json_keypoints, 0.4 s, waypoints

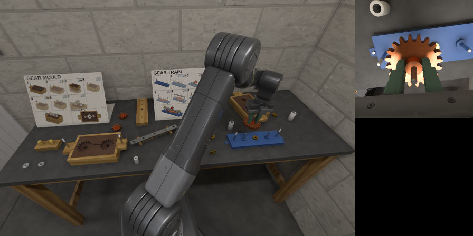R 361 -547 142, 0 0 -100, -22 -98 0, 24. Base. Camera -89 -26 705, 70 -20 -69, -27 -96 0
{"arm": {"points": [361.0, -547.3, 262.3, 366.3, -525.9, 142.3, 356.7, -568.5, 142.2]}, "base": [0.0, 0.0, 0.000]}

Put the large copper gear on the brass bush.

{"arm": {"points": [335.9, -590.2, 208.1, 338.6, -580.1, 88.2, 334.0, -599.6, 88.1]}}
